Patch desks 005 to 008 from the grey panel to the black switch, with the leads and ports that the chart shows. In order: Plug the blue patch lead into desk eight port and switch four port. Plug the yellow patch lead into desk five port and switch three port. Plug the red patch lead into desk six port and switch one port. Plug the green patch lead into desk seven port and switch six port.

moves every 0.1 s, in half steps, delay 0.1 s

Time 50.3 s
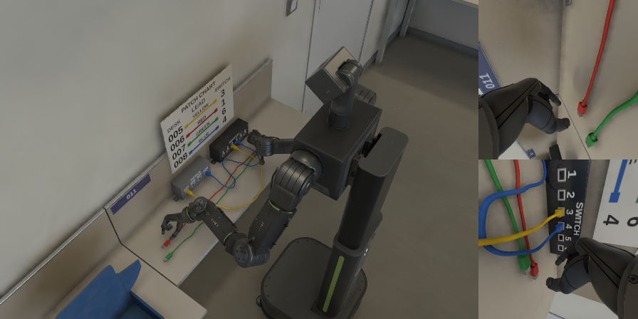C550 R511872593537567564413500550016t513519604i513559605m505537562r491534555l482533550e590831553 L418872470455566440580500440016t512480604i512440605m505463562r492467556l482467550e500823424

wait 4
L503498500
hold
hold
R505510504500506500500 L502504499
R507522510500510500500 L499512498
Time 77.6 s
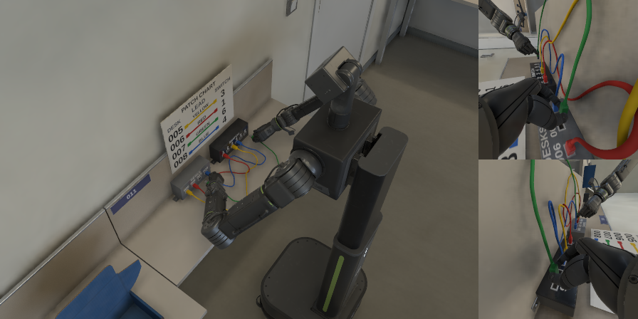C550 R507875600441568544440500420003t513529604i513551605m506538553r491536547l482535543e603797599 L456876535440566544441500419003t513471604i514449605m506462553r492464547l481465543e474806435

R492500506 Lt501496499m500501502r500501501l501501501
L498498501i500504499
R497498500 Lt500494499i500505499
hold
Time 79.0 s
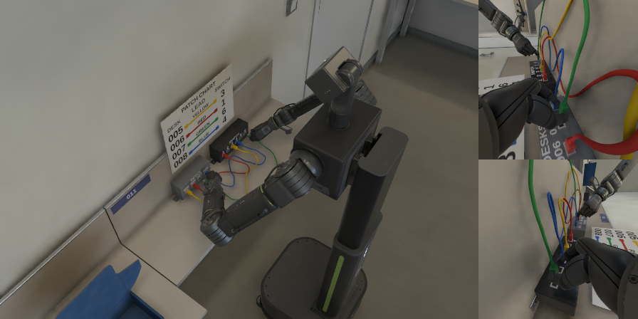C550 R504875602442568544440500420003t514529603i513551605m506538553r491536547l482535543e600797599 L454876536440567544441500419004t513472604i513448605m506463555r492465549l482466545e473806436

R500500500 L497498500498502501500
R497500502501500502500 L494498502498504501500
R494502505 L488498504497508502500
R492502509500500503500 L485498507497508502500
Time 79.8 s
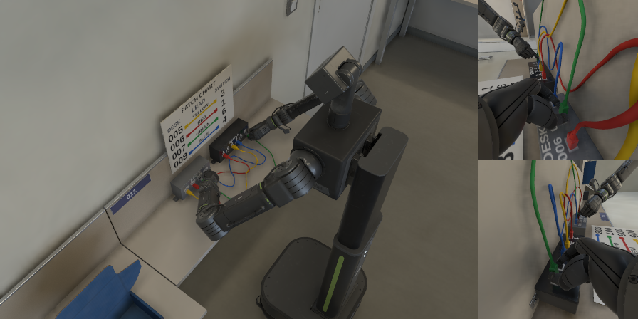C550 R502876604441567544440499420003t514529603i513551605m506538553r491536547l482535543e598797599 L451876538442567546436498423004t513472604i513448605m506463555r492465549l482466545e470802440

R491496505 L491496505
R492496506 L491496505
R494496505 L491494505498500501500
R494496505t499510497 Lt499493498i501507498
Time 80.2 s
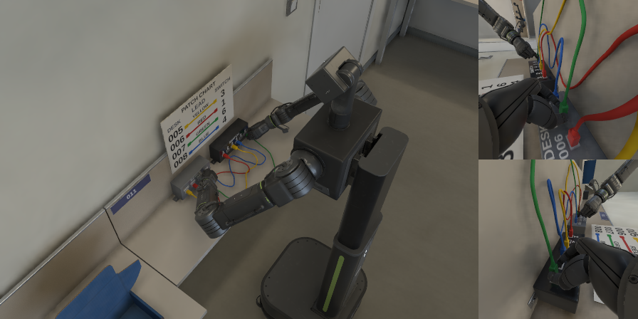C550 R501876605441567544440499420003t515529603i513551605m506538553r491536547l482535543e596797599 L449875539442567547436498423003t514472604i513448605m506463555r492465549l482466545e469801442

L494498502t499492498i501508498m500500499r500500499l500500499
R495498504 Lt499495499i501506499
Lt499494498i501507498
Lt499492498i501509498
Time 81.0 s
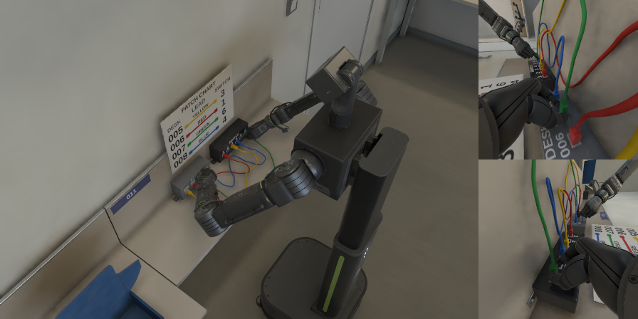C550 R500875605441568544440499420003t515529603i513551605m506538553r491536547l482535543e595797599 L449875539442567546436497423003t513471604i513449605m506462553r492464548l481465543e468800443

R499498511i505474487 L491498502i505527486
R497500512r500501500 L490500503
R494500512r500501499 L488500504i505527486
R493500510 L486502505r500500499
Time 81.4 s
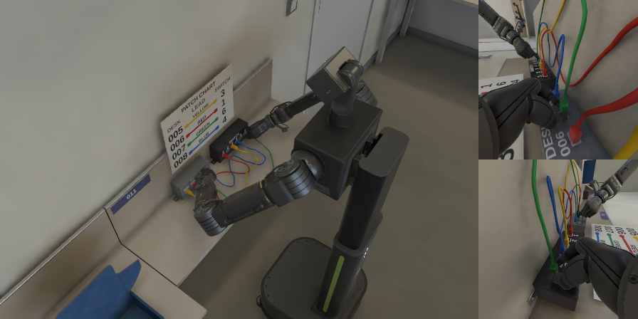C550 R500875606441568544440499420002t514530604i514551605m506538553r491536548l482535543e595797599 L448875539442567546436497423002t514470604i514449605m506462553r492464548l481465543e468800443

R492500509 L485502507
hold
R495500506 L491500502
R498500501 L497500500
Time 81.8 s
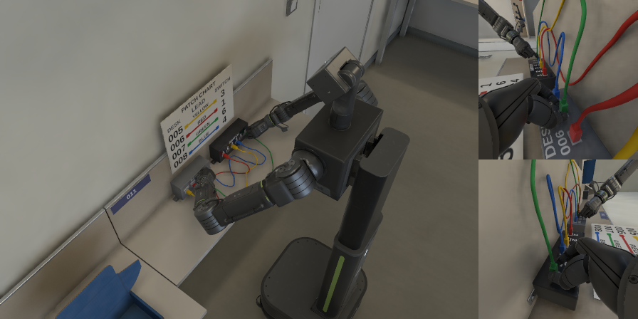C550 R500875606440568543440499420002t514530604i514551605m506538553r491536547l482535543e594797599 L448875540442567546436497423002t514470604i513448605m506462553r492464547l481465543e468800445

R500500500 L500500500
hold
hold
R498498501
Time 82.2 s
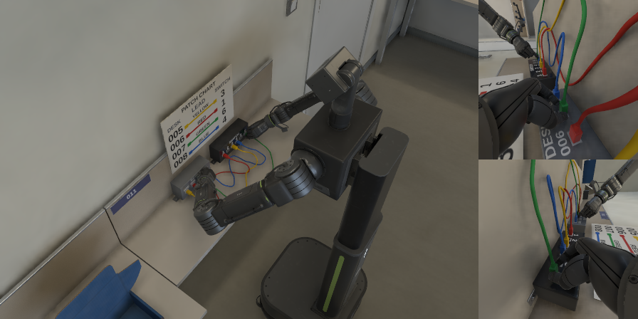C550 R500876606441568544440499420002t514529604i514551605m506538553r491536547l482535543e595797599 L448875540442567546436497423002t514470604i513449605m506462553r492464547l481465543e468800444

L497500500
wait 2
R498498504 L496500501
R496498505 L493500500
R493498508 L490502503
R490500510 L485502504
R490500513 L482502506
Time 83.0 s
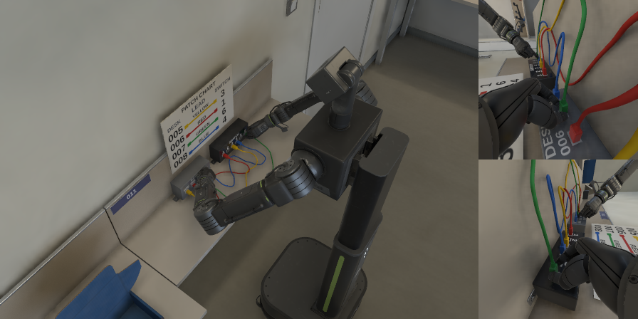C550 R500875606441568544440499420002t514530604i514551605m506538553r491536547l482535543e595797599 L448875540442567546436497423002t514470604i513449605m506462553r492464547l481465543e468800444

R487502515 L479502509t500475488m500500499
R485502517 L477502510
R483502518 L476504511
hold
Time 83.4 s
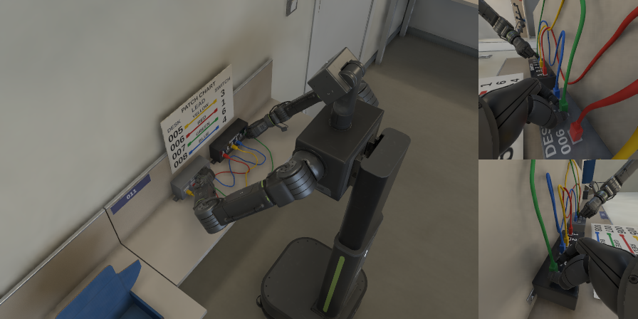C550 R500875606440568543441499420002t515530604i514551605m506538553r491536547l482535543e593797599 L447875540442567547436498423001t515469603i513448605m506462552r492464547l481465543e468799446

R487502515 Lt501475488i505527487
R490502513 L479504509
hold
hold
R493502508
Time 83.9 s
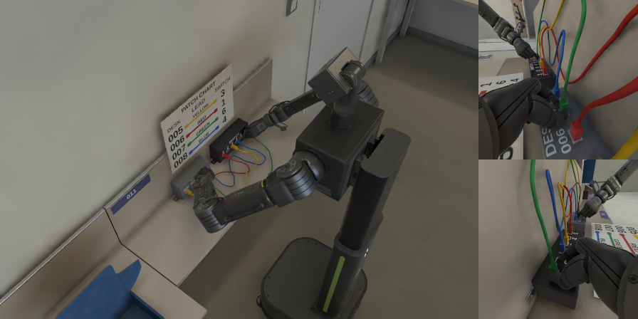C550 R499875607440567543440499420002t515530604i514551605m506538553r491536547l482535543e592797599 L447875540442567547436498424001t516469603i514448605m506462552r492464547l481465543e467799446

R496500505
R500500500
R503498498
R505498496
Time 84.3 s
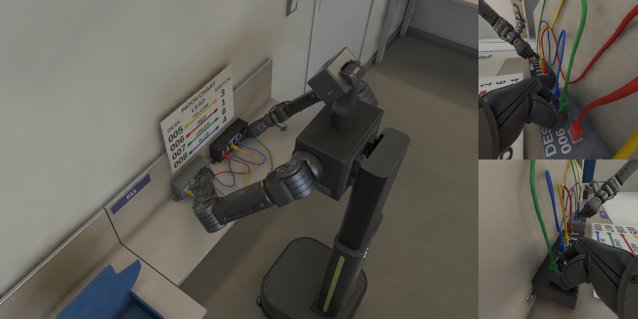C550 R499875607440567544440499420002t514530604i514551605m506538553r491536547l482535543e593797599 L447875540442567547435498424001t516469603i514448605m506462552r492464547l481465543e467799446

R505498496
hold
hold
R500500497
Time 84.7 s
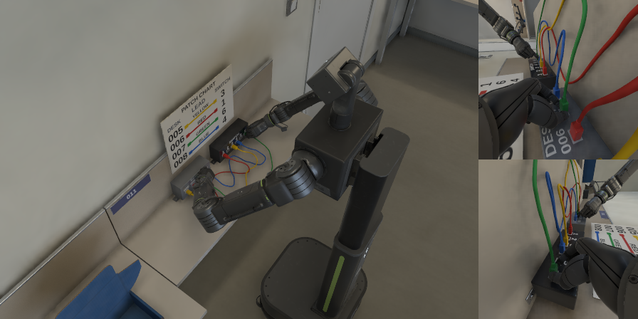C550 R500875606440567544440499420002t513530604i514551605m506538553r491536547l482535543e594797599 L447875541443567547435498424001t516469603i514448605m506462552r492464547l481465543e467799446

R497500500
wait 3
Rt501513496i502486495 L485502507t500476489i504525488
Rt500501500i500499500 L490502503t500477490i504524489
Rt500499500i500501500 L496500501t500478491i504523490
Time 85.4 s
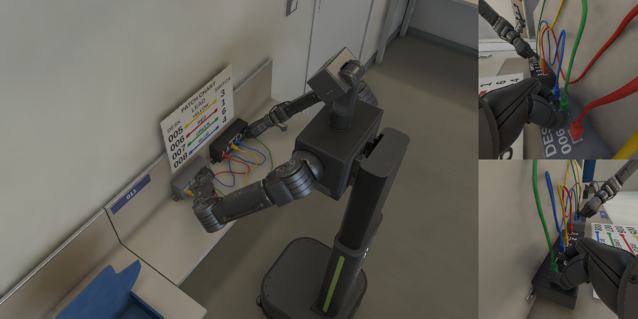C550 R499875606441567544440499420003t513529604i514551605m506538553r491536547l482535543e594797599 L447875541442567547435497424001t516469604i514448605m506462552r492464547l481465543e467799445

R500500500t500499500i500502500 L502500499t499484493i502518493
Rt500498499 L502498499t500494498i501506498
Rt500497500i500502500 Lt501500500i501500500
Rt500496500i500503500 Lt501501500i501499500
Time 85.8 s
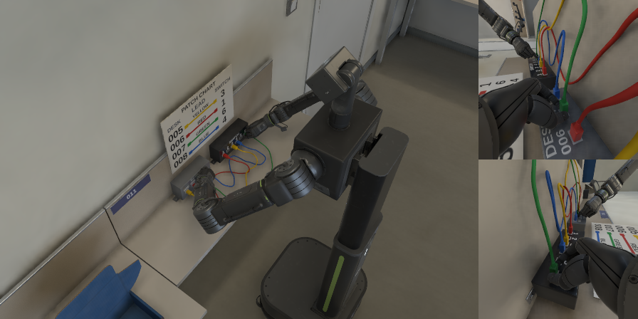C550 R499875607441567544440499420006t514527604i514554605m506538553r491536547l482535543e594796599 L447875540442567546436497423003t515470604i513448605m506462552r492464547l481465543e467799444

Rt500497500 Lt500501500i501499500
Rt500496500m500499504r500500502l500500502 Lt500502500i501498500
Rt499497500i499501500m500498506r500498505l500500503 Li500498500
Rm499498506r500499503l500499503
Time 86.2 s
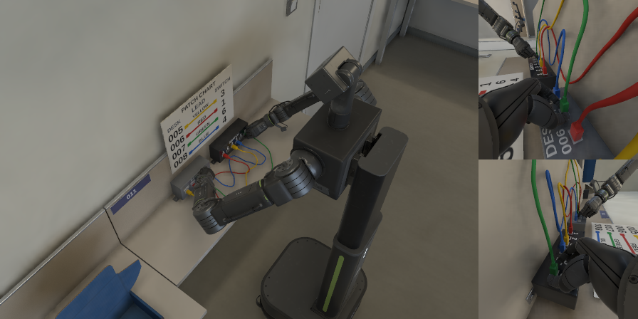C550 R499875607441567544440499420011t513524604i514557605m506538554r491536547l482535543e594796599 L447875541442567546436497423006t516472604i514446605m506462552r492464547l481465543e467799444

Rm499500505r500498505l501498504 L505500496i499500500
Rr500500503l500499502 L520506487502498499500i500501500
Rm500500502 L536510478502496499500t499503500m500501503r500501502l500501502
Rm500500502r500500502l500500501 L540508474503494498500t498503500i499500500m500501506r500501503
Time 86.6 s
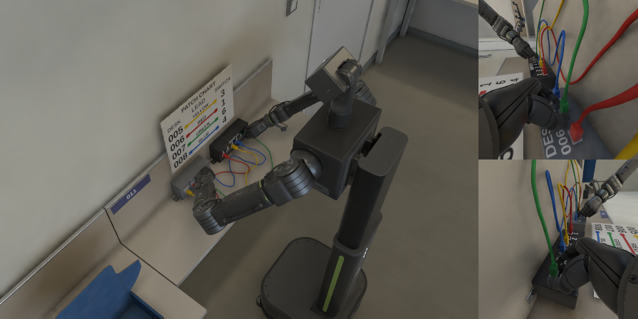C550 R499875607441567544440499420013t513521604i513557605m505536561r492534553l482533548e594796599 L448875540442567546436497423007t516473604i514445605m506462552r492464547l481465543e468800443

L533502477503494498500i499500500
L521500484503494500500t498502500m500500505r500502503l501502503
Rl500500501 L510500490503496500500t498499500i500502500m499500505r500501506l501502505
Lt498496500i500504500l501501505
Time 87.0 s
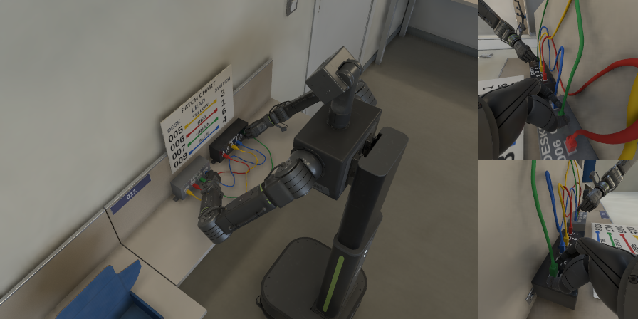C550 R499875607441567544440499420013t513521604i513557605m505536562r492534555l482533549e594796599 L453876536441567545439499421009t514476604i513445605m506463558r492465550l481466545e472804438

L502498499i500504500
Rr500499501l501500501 L497498502i500504500m500500501
L492498506t500497500i500505500
L488498507t500497500i500505500
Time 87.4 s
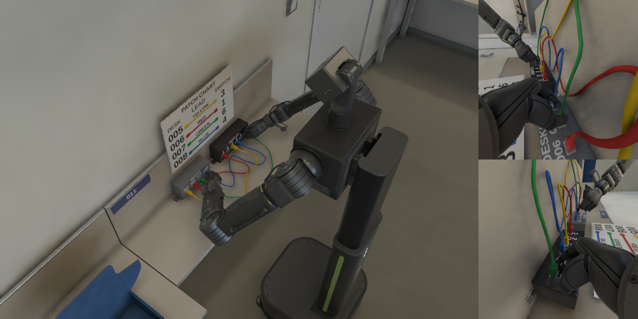C550 R499875607441567544440499420013t513521604i513557605m505536562r492534555l482533550e594796599 L453876536440567545440500420003t512472604i513449605m505464562r492466555l482467550e472805437

L486498508i501505500
L483498508t500502500i501505500
L479498511500498500500i501506499
L476500511t500492498i501508497l500500499
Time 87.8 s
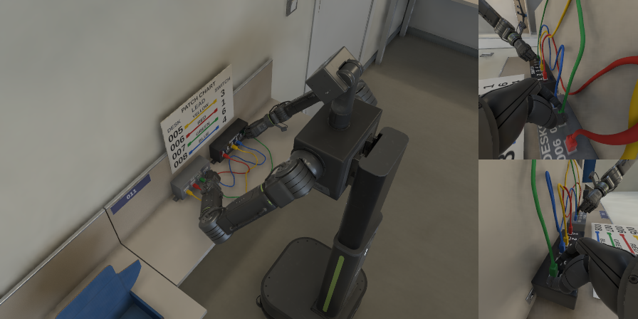C550 R500875607441567544440499420013t513521604i513557605m505536562r492533556l482533550e594796599 L453876537441567545439500420001t514472604i514453606m505464562r492466555l482467550e472804438

L479500511m500500498r500500498l500500498
L483500508t498489498
L488498507t495489497i501510496m500500497r500500497l500500498
L497500502i501513495
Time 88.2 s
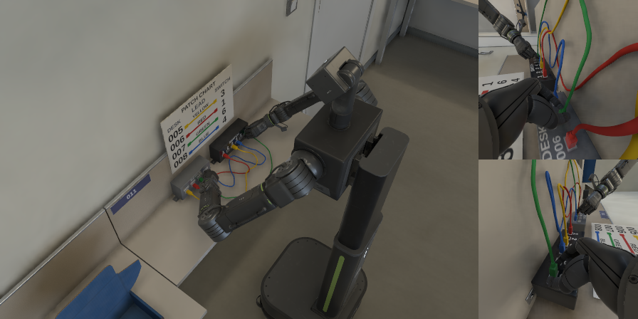C550 R499875606441567544440499420013t513521604i513557605m505536562r492533556l482533550e594797599 L451876538441567544440500420003t518473605i514451606m505464561r492466554l482467549e471804440

L504500499t494489496i502515494m500500497r500500498l500499498
L509500495t494487496i502516494r500499498
L508498494
L505498496t499486495m500500498r500499498l500500499
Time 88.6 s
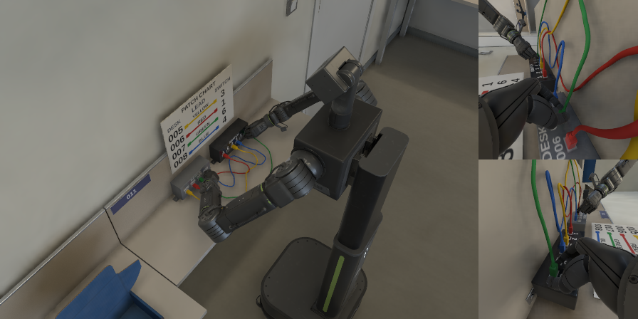C550 R499875607441567544440499420013t513521604i513557605m505536562r492533556l482533550e594797599 L451876538440567544440500420002t516472604i513452606m505463558r492466551l482466547e472804439

L500498500t500484495i503516494
Lt500483494i503517493m500500498l500499498
Lt500482494i503518492m500500498r499499498
Lt500481493i503520491
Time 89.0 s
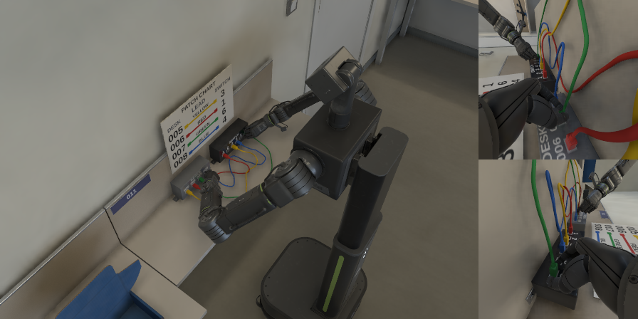C550 R499875607441567544440499420013t513521604i513557605m505536562r492533556l482533550e594796599 L452876537440567544440500420001t515471604i515453606m505463556r492465550l482466545e472804439

L498500501t500482493i500518491m500499498l500500499
Lt500481492i501519490r500500499
Lt502480491i504521489
hold
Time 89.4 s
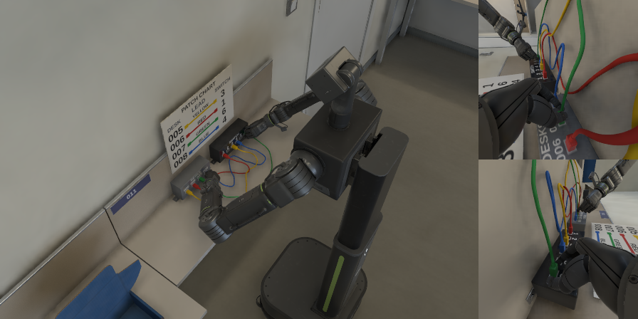C550 R499875607441567544440499420013t513521604i513557605m505536562r492533556l482533550e594796599 L452876537441567545440500420000t513469604i514455605m505463554r491464548l481465544e472804439

Rt500498500i500502500 Lt501483493i503519491
Lt500494497i501506496m500501503r500500501l501501502
Lt499507500i499491499m500501507r500502506l501501503
R502498499 Lt499512501i498486500m500502506r500501504l501501506
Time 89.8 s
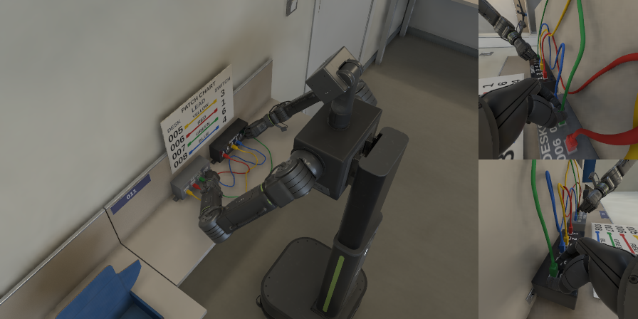C550 R499875607441567544440499420015t513520604i513559605m505536562r492533556l482533550e594796599 L452876538441567545440500420000t514469604i515455605m505463554r491464548l482466544e472804439

Lt499514501i498485500m500500503
Lt499510501i498486501m500500502r500500502
Lt500503500i499495500m500500502
L503498498i500500501m500500502
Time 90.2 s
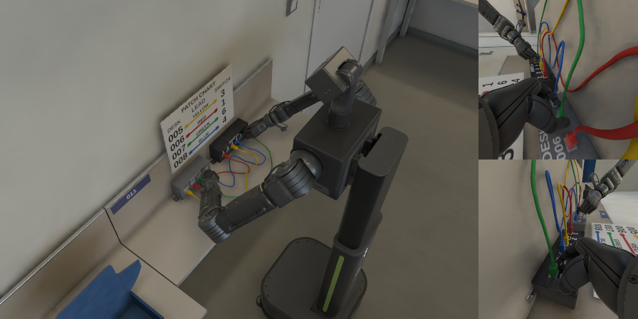C550 R499875607441567544440499420016t512520604i513559605m505536562r492533556l482533550e594796599 L451876538440567544440500420017t513481604i513440605m505464560r491465552l482467549e472804439

R502496496 L505496496i500503501m500500502r500500502
R504492495 L506492495t500499500
R510484493 L508486491
R520474493 L512476483
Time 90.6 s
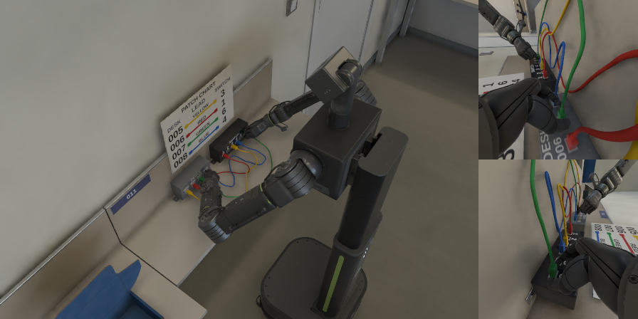C550 R499875606441567544440499420016t512520604i513559605m505536562r492533556l482533550e595796599 L452875538440567544440500420016t513481604i512440606m505464562r492466555l482467550e472804439

R533462490 L518462471
R549450488 L523450454
R565440490 L526440439
R579434492 L527434424
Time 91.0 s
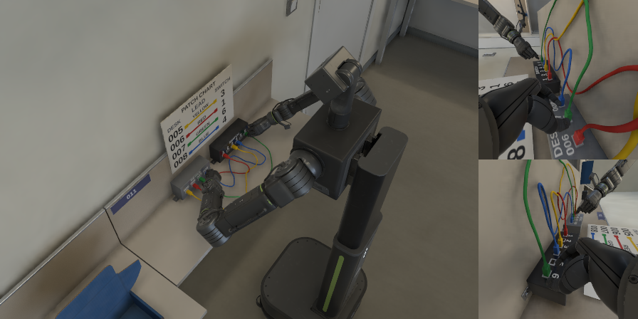C550 R504869605441567544440500420016t512520604i513559605m505536562r492533556l482533550e601792601 L454870534440567544440500420016t513481604i512441606m505464562r492466555l482467550e471801433

R588430496 L526430416
R592430495 L527428411
R589432497 L527432414
R582440498 L524440423
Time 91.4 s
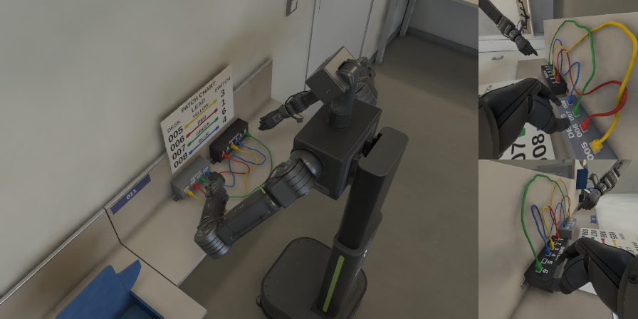C550 R518858604441567544440500420016t512520604i513559605m505536562r492533556l482533550e616782603 L459859520440567544440500420016t513481604i512441606m505464562r492466555l482467550e471793418

R566450497 L520452437
R548464496 L513466455
R529478498 L508478471
hold
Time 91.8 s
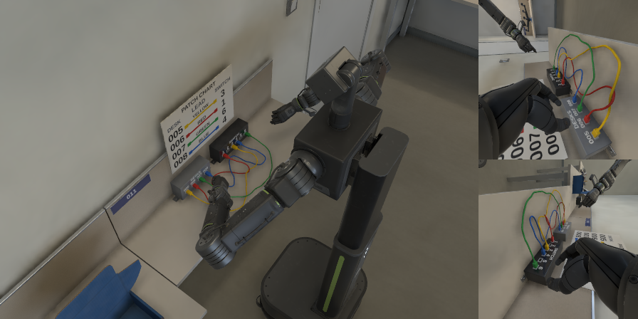C550 R531848604441567544440499420016t512520604i513559605m505536562r492533556l482533550e628771601 L463849508440567544440500420016t513481604i512441606m505464562r492466555l482467550e474783405

hold
hold
hold
R503498498
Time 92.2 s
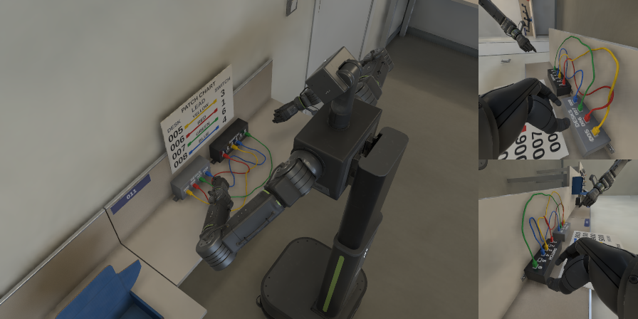C550 R532848604441567544440499420016t512520604i513559605m505536562r492533556l482533550e628771601 L463848507440567544440500420016t513481604i512441606m505464562r492466555l482467550e474783405

hold
hold
hold
hold
hold
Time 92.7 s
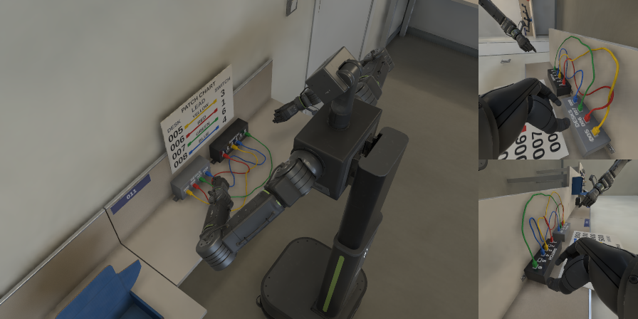C550 R532848604441567544440499420016t512520604i513559605m505536562r492533556l482533550e628771601 L463848507440567544440500420016t513481604i512441606m505464562r492466555l482467550e474783405

hold
hold
hold
hold
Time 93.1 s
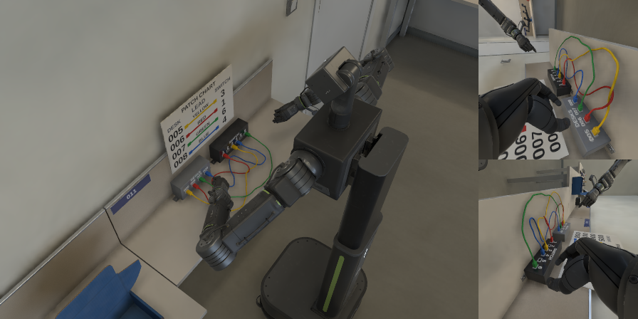C550 R532848604441567544440499420016t512520604i513559605m505536562r492533556l482533550e628771601 L463848507440567544440500420016t513481604i512441606m505464562r492466555l482467550e474783405

done
